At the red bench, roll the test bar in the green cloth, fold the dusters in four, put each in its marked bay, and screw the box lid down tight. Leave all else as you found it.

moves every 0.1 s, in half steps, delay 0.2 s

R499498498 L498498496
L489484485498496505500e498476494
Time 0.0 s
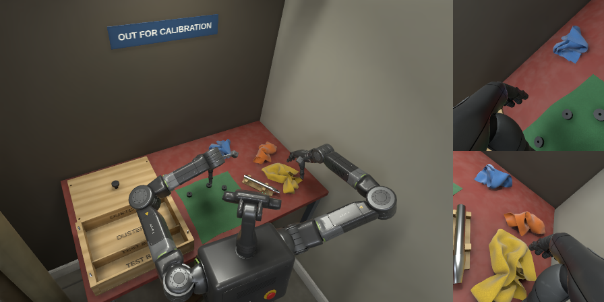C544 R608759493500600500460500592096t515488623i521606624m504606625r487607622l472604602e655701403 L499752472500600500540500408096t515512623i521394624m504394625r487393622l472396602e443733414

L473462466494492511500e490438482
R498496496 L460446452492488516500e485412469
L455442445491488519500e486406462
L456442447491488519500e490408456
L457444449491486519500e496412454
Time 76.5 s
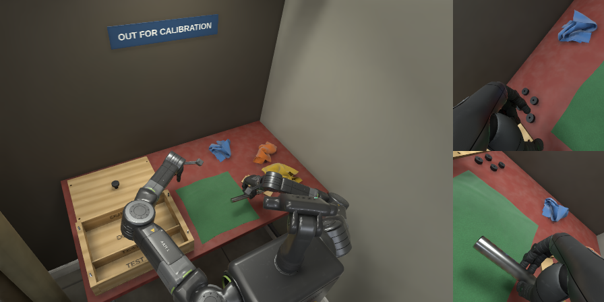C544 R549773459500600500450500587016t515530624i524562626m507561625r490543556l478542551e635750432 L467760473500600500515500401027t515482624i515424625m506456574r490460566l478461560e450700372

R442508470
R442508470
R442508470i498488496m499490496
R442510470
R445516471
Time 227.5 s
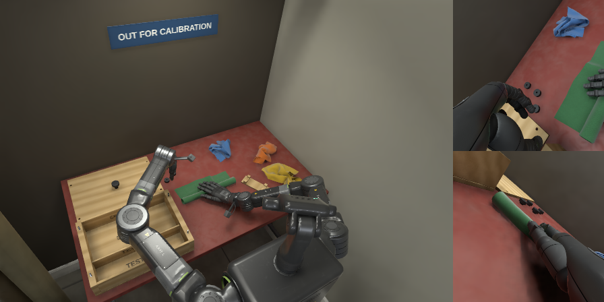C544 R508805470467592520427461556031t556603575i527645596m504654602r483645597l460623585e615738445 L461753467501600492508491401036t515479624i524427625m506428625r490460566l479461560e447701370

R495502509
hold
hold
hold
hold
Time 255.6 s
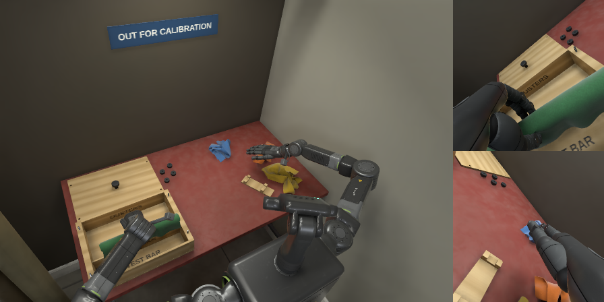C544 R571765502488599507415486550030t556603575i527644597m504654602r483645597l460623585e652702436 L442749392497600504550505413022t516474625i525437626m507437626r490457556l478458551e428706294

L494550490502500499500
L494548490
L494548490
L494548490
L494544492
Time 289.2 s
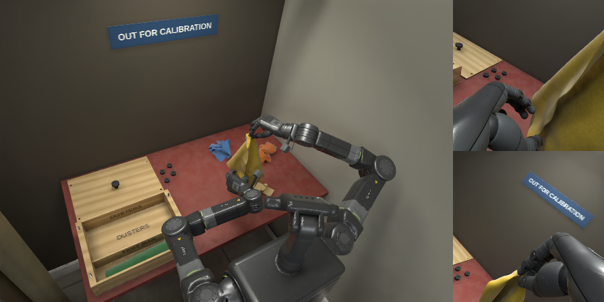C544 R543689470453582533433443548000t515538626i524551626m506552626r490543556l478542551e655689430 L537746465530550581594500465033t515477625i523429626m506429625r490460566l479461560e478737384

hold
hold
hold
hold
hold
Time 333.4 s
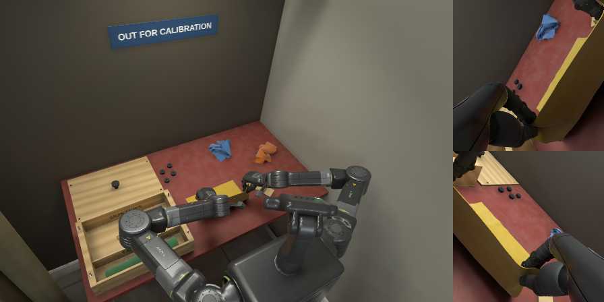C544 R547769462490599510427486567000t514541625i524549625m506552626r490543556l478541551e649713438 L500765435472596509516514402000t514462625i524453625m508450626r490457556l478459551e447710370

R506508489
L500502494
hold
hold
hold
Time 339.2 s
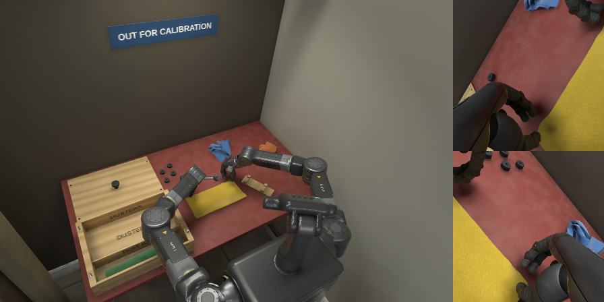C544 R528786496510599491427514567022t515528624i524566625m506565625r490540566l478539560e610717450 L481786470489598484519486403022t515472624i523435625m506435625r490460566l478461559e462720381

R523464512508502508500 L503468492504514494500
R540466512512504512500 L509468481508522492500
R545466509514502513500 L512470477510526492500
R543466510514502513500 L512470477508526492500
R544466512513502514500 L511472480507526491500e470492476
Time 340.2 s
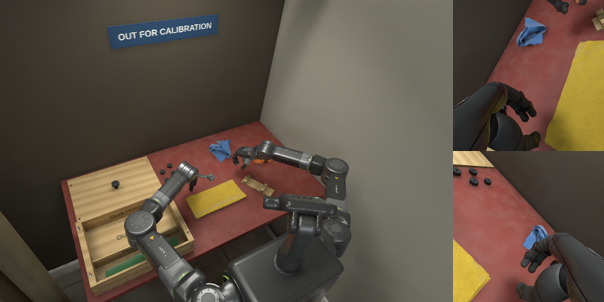C544 R542770505493599507429490570022t515528624i524566625m506565625r490540566l478539560e631713446 L484772466496600496487495401022t515472624i523435625m506435625r490460566l478461559e450716373

R517484504 L504488490
hold
hold
hold
L515506500502514499500t500503500i500497500m500497500
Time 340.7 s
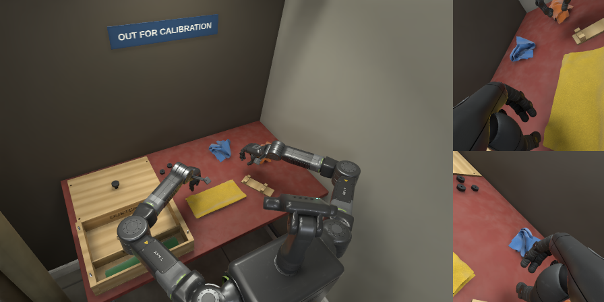C544 R548765507485598515431479570022t515528624i524566625m506565625r490540566l478539560e639712443 L486768464500600500473500404022t515472624i523435625m506435625r490460566l478461559e447716369

L533514501502526499500t500505500i500495500m500495500
L540520503500532500500
L540518503500532500500
L540520503500532500500
L540518503502532499500
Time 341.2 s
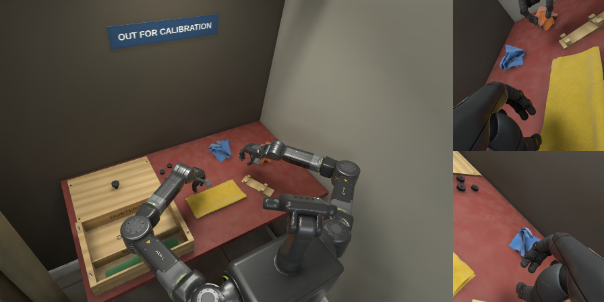C544 R548765507486598515431480570022t515528624i524566625m506565625r490540566l478539560e639712443 L491770465500600500459500409030t515476624i523431625m506431625r490460566l478461559e449719371

L538518503502532499500
L538518503500532500500
L540520503500532500500
L540520503500532500500
L538520503500532500500
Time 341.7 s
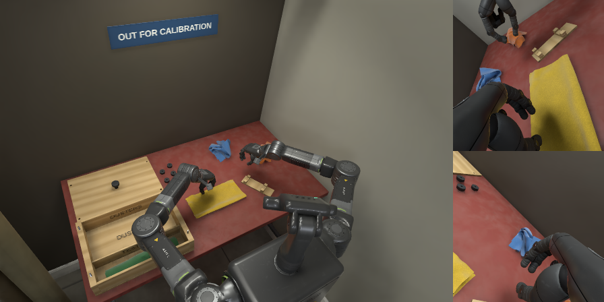C544 R548765507486598514431480570022t515528624i524566625m506565625r490540566l478539560e639712443 L502776466500600500435500424031t515477624i523430625m506430625r490460566l478461559e457724376

L538520503500532500500
L531528502502526499500
L524534501502518499500
L513544499500510500500e528514510
L504544498
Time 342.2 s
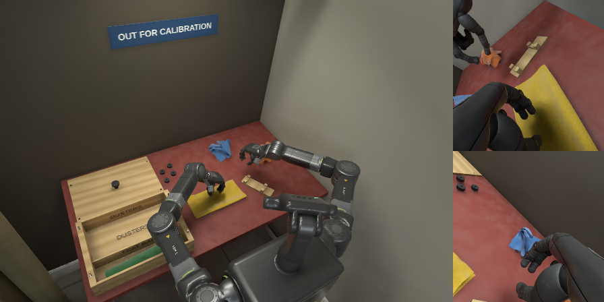C544 R548765507486598514431480570022t515528624i524566625m506565625r490540566l478539560e639712443 L512782468500600500417500445031t515477624i523430625m506430625r490460566l478461559e468729383

L498530496
hold
hold
L499496498
hold
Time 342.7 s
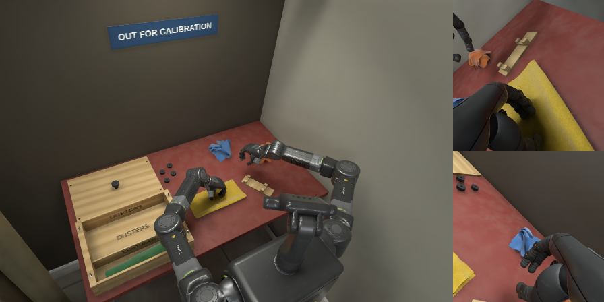C544 R548765507486598514431480570022t515528624i524566625m506565625r490540566l478539560e639713443 L514791468501600500414500449031t515477624i523430625m506430625r490460566l478461559e472732384

hold
hold
L498500496
L498502496
L498504496
L501504497
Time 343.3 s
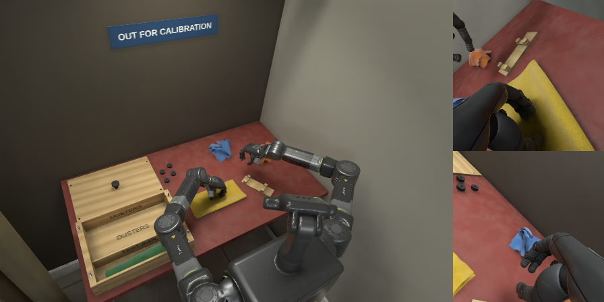C544 R548765507486598514431480570022t515528624i524566625m506565625r490540566l478539560e639712443 L514791468500600500414500449031t515477624i523430625m506430625r490460566l478461559e472732384

L501504497
hold
hold
Lt500495500i500504500m500504500
L498504496
Lt500495500i500505500m500504500
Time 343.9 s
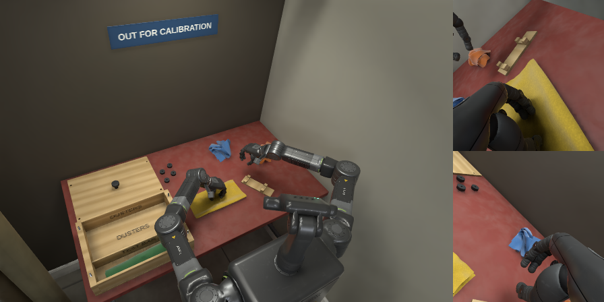C544 R548765507486598515431480570022t515528624i524566625m506565625r490540566l478539560e639713443 L514792468500600500414500448031t515477624i523430625m506430625r490460566l478461559e472733384

Lt500495500i500505500m500504500
Li500505500m500504500
Lt500495500i500505500m500504500
Lt500495500i500505500m500504500
Lt500494500i500506500m500504500
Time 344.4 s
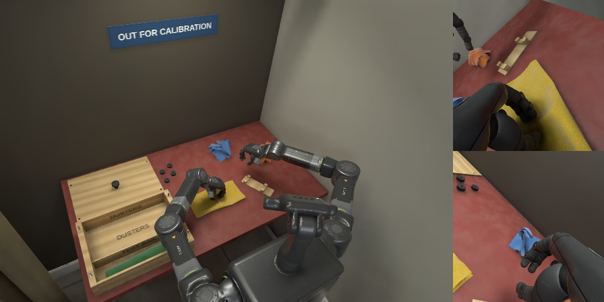C544 R548765507486598514431480570022t515528624i524566625m506565625r490540566l478539560e639713443 L514792468500600500414500448019t515472625i524437626m506437625r490460566l478461559e472733384

L501504497t500494500i500506500m500504501
Lt501493499i500506499m500505500
Lt501493499i500507499m500505500
Lt501493500i500506500m500506500
L498502494t500495500i500505500m500505500
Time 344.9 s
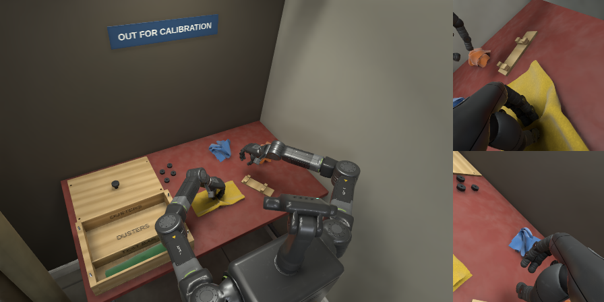C544 R548765507486598514431480570022t515528624i524566625m506565625r490540566l478539560e639713443 L514792468500600500414500448006t515465625i524445625m506443625r490460566l478461559e472733384

Lt500495500i500506499m500506500
L498504496t500492499m500506499
Lt500493499i499503499m500504499
Lt501490497i498505498m500504497
Lt501484495i497508497m499507496r500500497l501500497
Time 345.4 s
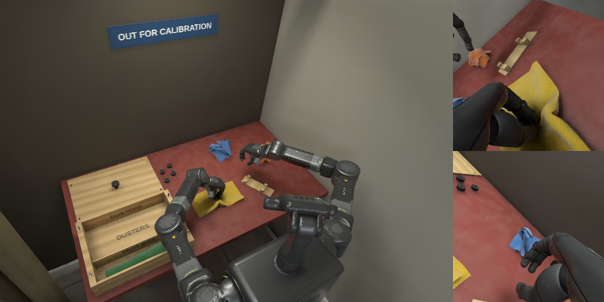C544 R548765507486598514431480570022t515528624i524566625m506565625r490540566l478539560e639713443 L514792468501600500414501449000t515462626i525450626m507449627r490460566l478461559e472733384

Lt502481493i496510496m499509495
Lr500500497
Lr500500497l501500498
Ll501499498
Lr500500497l500500498
Lr500500497l500500498
Ll500500498
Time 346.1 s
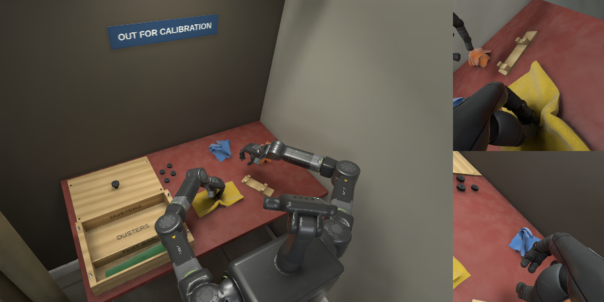C544 R548765507486598514431480570022t515528624i524566625m506565625r490540566l478539560e639713443 L514792468500600500414500448000t515460625i524450626m507448626r490460561l479460555e472733384

Lr500499497l500499498
hold
Ll500499499
Lr499499499l500499499
hold
Lr499498499l500499499
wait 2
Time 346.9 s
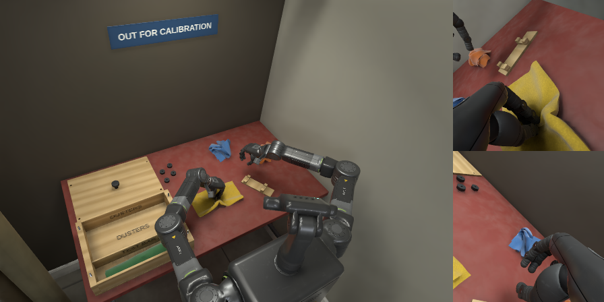C544 R548765507486598514431480570022t515528624i524566625m506565625r490540566l478539560e639713443 L514792468500600500414500449000t515460625i524450626m507448626r490458556l478458551e472733384

hold
L498490496
L500484496
L500476496
L500474496
L498472496
L500474496
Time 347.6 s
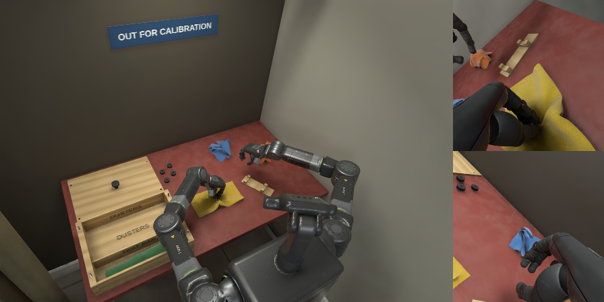C544 R548765507486598514431480570022t515528624i524566625m506565625r490540566l478539560e639713443 L514789468500600500414500449000t515460625i524450626m507448626r490457556l478458551e471732384

L499474498
L499474498
hold
L500492496
hold
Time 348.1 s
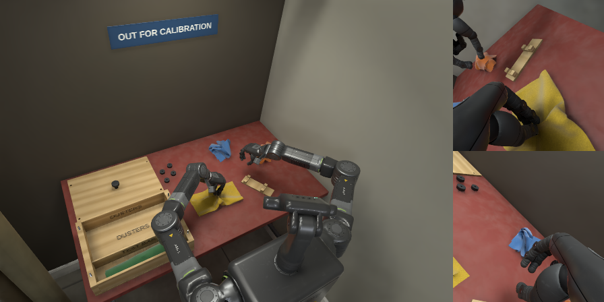C544 R548765507486598514431480570022t515528624i524566625m506565625r490540566l478539560e639712443 L514783468500600500414500448000t515460625i524450626m507448626r490457556l478458551e470729384

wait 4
Lt502486495i498506498m499506497r500500501l500500501
Lt501503499i501490502m500491500r501502503
Lt500522500i502474501m500476500r500502505l501502504
Lt500530500i500471501m499472500r500502508l501503507
Lt500525499i500476497m499478499
Lt500512499i498488498r500500504
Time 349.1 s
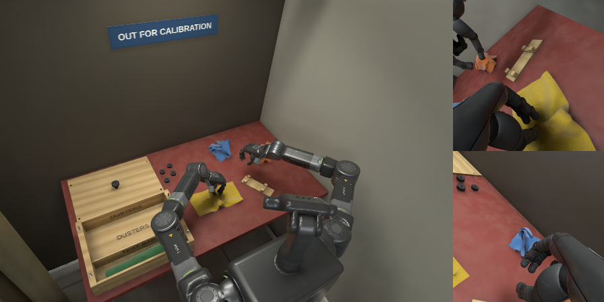C544 R548765507486598514431480570022t515528624i524566625m506565625r490540566l478539560e639712443 L514782468500600500414500449022t515471625i525435628m507433626r490459560l478459554e469729384

Lr500500502l500500502
hold
Lm500499500
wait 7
L499500498
L497504499
L497508499
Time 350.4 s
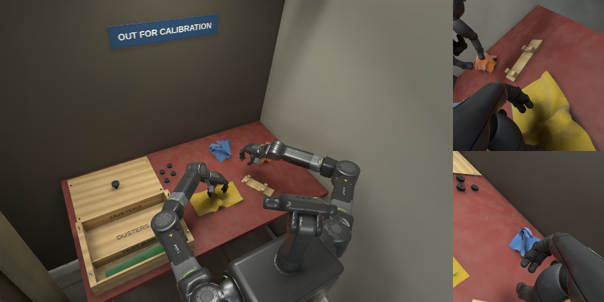C544 R548765507486598514431480570022t515528624i524566625m506565625r490540566l478539560e639713443 L514782468500600500414500449058t515490625i523417626m506417625r490460566l478461559e469729384

L497508499
L498508501
L498508501
L497510499
L497508499
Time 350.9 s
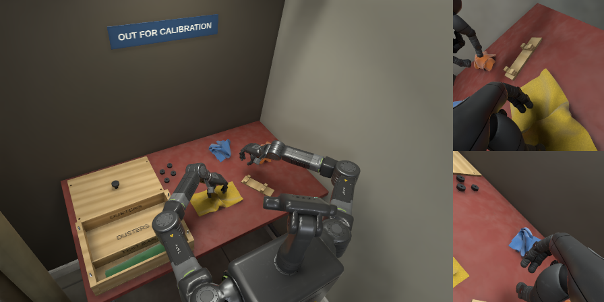C544 R548765507486598514431480570022t515528624i524566625m506565625r490540566l478539560e639713443 L513785468500600500414500448058t515490625i523417626m506417625r490460566l478461559e471730384

L497508499
L497508499
L497510499
L498510501
L500510500
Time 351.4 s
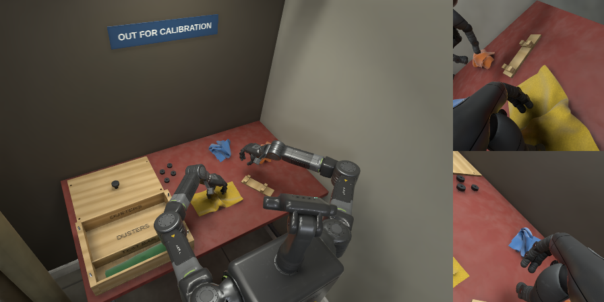C544 R548765507486598514431480570022t515528624i524566625m506565625r490540566l478539560e639712443 L513788469500600500414500448058t515490625i523417626m506417625r490460566l478461559e472731384

L499508498
L497506499
hold
hold
hold
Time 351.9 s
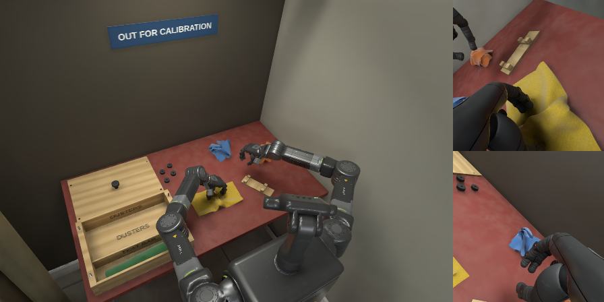C544 R548765507486598514431480570022t515528624i524566625m506565625r490540566l478539560e639713443 L512791469500600500414500449058t515490625i523417626m506417625r490460566l478461559e474732385

hold
L498498496
L498500496
hold
L499500498
L501500497
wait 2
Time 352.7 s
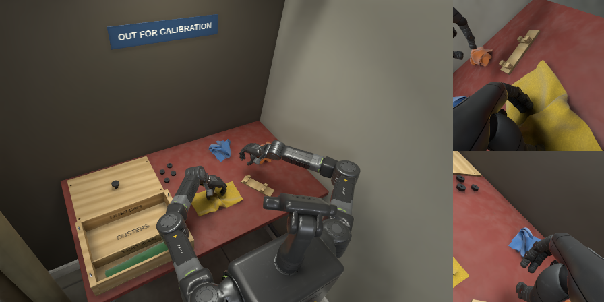C544 R548765507486598514431480570022t515528624i524566625m506565625r490540566l478539560e639712443 L512791470500600500414500448058t515490625i523417626m506417625r490460566l478461559e474733385

L498498496
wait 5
L498500496
hold
L499500498
hold
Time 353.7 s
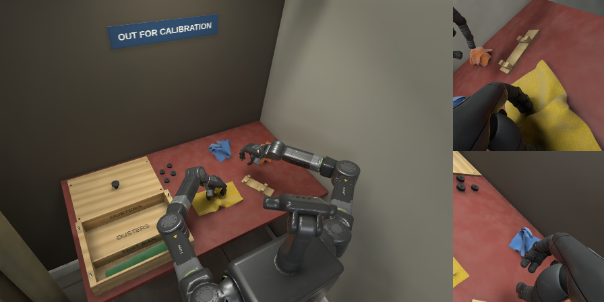C544 R548765507486598514431480570022t515528624i524566625m506565625r490540566l478539560e639712443 L512792469500600500414500449058t515490625i523417626m506417625r490460566l478461559e474733385

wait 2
Lt500501500i500499499m500499500
Lt500506500i500492499m500494500
Lt500514499i500485499m500488500
L500500496t500517499i500487500m500487500
Lt500511499m500489500
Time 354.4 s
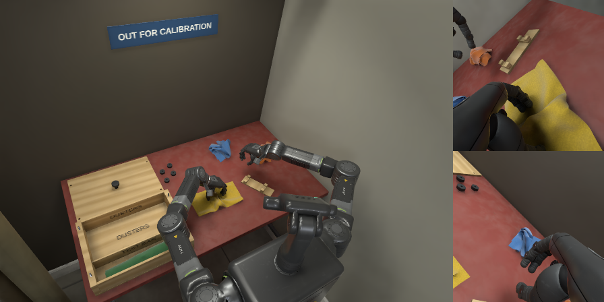C544 R548765507486598514431480570022t515528624i524566625m506565625r490540566l478539560e639713443 L512792470500600500414500449065t515493625i524412625m506413625r490460566l478461559e474733385

L498498496t500503500m500493500
Lt500498500m500495500
Lt500498501
Li500501500m500499500
hold
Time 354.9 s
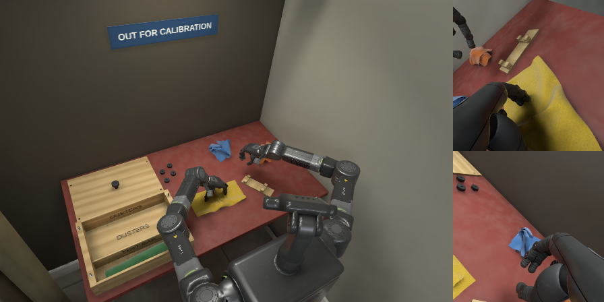C544 R548765507486598514431480570022t515528624i524566625m506565625r490540566l478539560e639713443 L512792469501600500414500448089t515505624i524402625m506400625r490460566l478461559e474733385

Lm500501500
L501500497t500496501i500503501m500502501
Lt500491501i500505501m500505500r500499498l501499498
L498498496t501486501i500507501m500507500r500500497
Lt501487501i500506500m500507500r500500497l501499497
L498500496t500492500i500504500r500500497
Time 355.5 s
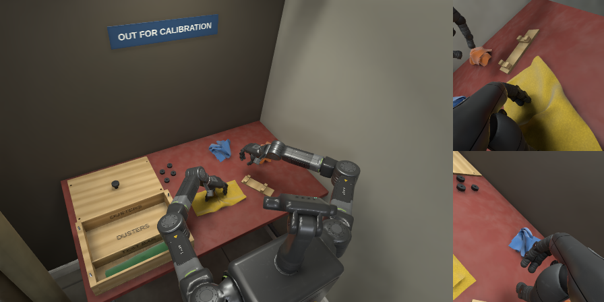C544 R548765507486598514431480570022t515528624i524566625m506565625r490540566l478539560e639712443 L513792470501600500414500449083t515501625i524405626m506401625r490460566l478461559e474733385

Lt500497499r500500497l500500498
Lt500501499r500500497l500500498
Li500501499m500501500r500500497l500500498
Li500502500m500502500r500499498
Lr500499500
Lm500502500r500499502l500500502
Lt500501500i500501500m500501500r500500503
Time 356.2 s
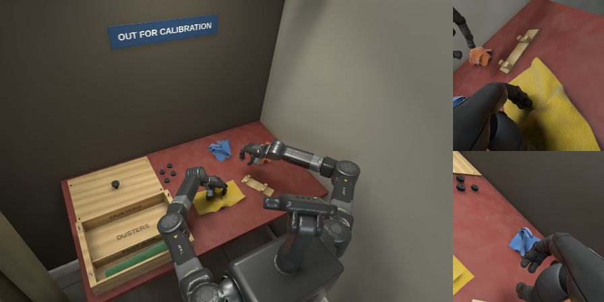C544 R548765507486598514431480570022t515528624i524566625m506565625r490540566l478539560e639713443 L513792470500600500414500449067t515493625i523413626m506408625r490459559l479460554e474733385

Lt500502500i500499500
Lt500508500i500493500m500495500r500500502l500500502
Lt500515499i500487500m500488500r500501503
Lt500517498i500486499m500486500r500501503l500500502
Lt500514498i500490499m500488500r500500502
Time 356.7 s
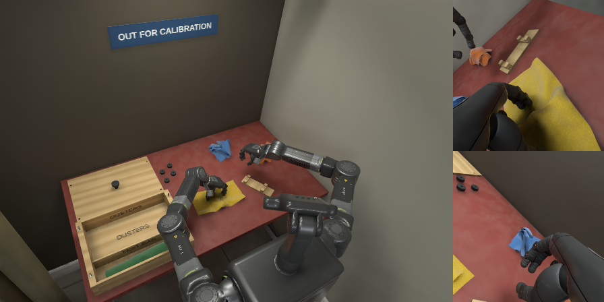C544 R548765507486598514431480570022t515528624i524566625m506565625r490540566l478539560e639713443 L513792470500600500414500449075t515497625i523409626m506406625r490459563l478460557e474733385

Li500490497m500492500r500500502l500500501
Lt500501500i500496499m500495500
hold
Ll501501501
Lm500500499
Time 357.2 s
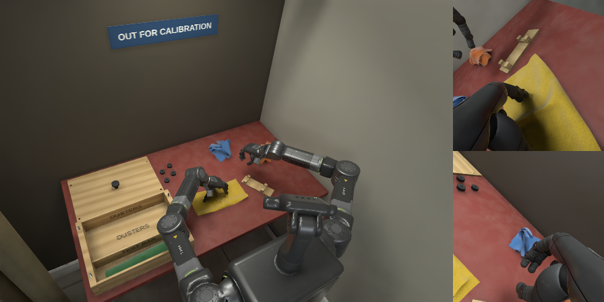C544 R548765507486598514431480570022t515528624i524566625m506565625r490540566l478539560e639713443 L512792469501600500414501448096t515513623i524393624m506391625r490460566l478460558e474733385

Lm500501500
Lm500502500
L499496498
Lm500502500
Lm500502500
hold
L500498496
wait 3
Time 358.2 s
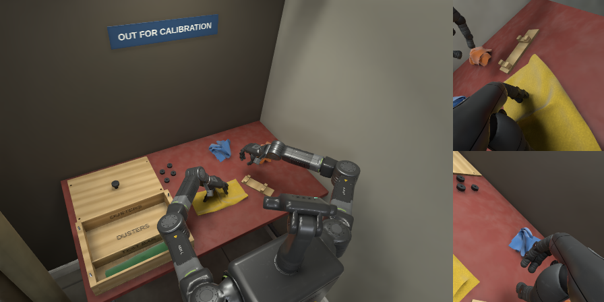C544 R548765507486598514431480570022t515528624i524566625m506565625r490540566l478539560e639712443 L513792469500600500414500449096t515512623i524394624m506393625r490460566l479461559e474733385

Lm500501501
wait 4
L499490498m500501500
L499484498
L499478498
L498480496
L498484496
hold
